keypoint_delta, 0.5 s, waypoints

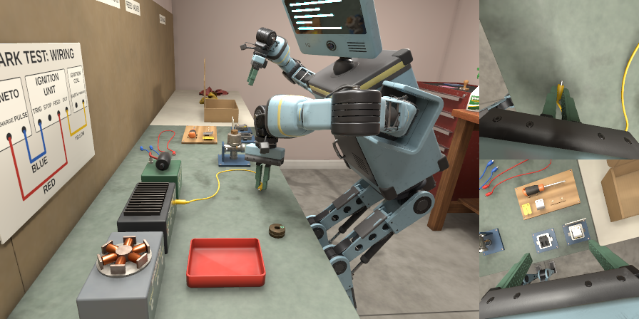R 57 171 1509, -30 95 -1, -3 0 100, 110. L 83 410 871, -5 99 -13, -93 0 36, 10. Base. Camera 436, 1 35 94, 100 -4 0

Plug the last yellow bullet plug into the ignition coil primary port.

R500500500 L446444507500499514470499505 B500500500
